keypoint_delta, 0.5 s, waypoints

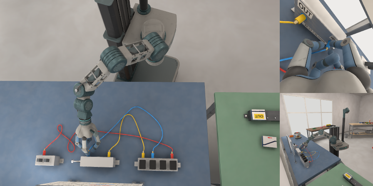R -334 1248 85, -1 62 -78, -100 0 1, 23, tips 0 -21 157, 26 0 158, 0 21 158, 24 0 99. Base. Camera 1292, -5 95 30, 100 5 0

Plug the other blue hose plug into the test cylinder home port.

R500470534495501501504501500t500501500i500500500m500500500r500500501 B500500500
